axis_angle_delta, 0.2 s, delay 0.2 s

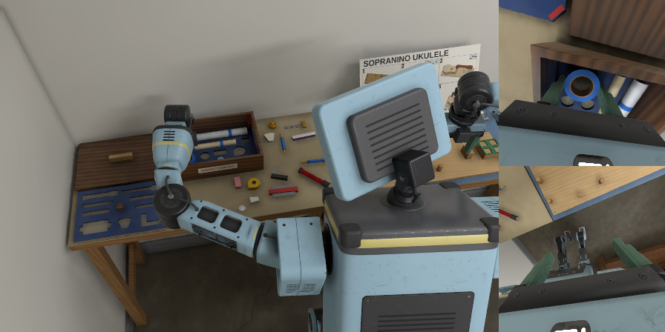R 322 -174 272, 0 0 -100, 0 -100 0, 110. L 518 567 39, 0 0 -100, 99 13 0, 58. Base. Camera -424 351 1183, 62 0 -79, -3 -100 -3

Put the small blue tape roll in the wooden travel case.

left position: 0.0 0.0 -0.1; rotation: 0.99 0.11 0.01 2.8; gripper: 5.4
base: 0.0 0.0 0.0
